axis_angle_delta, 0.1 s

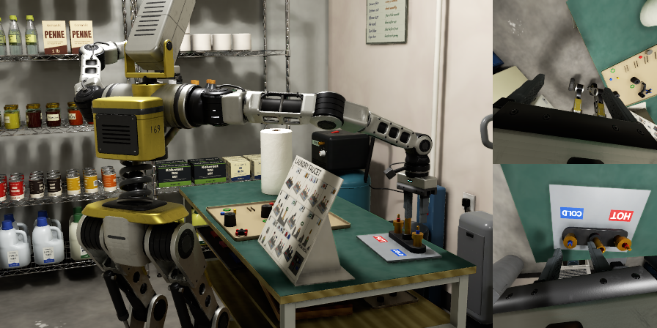R 282 -717 109, 0 -1 -100, 61 79 0, 48. L 511 264 410, 0 0 -100, 2 -100 0, 110. Base. Camera -1358 -988 581, 88 43 -19, 44 -90 -2

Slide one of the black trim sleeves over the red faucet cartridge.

right position: 0.4 1.3 1.5; rotation: 0.09 -0.01 1.00 5.5; gripper: 5.2
left position: 0.0 0.0 0.0
base: 0.0 0.0 0.0
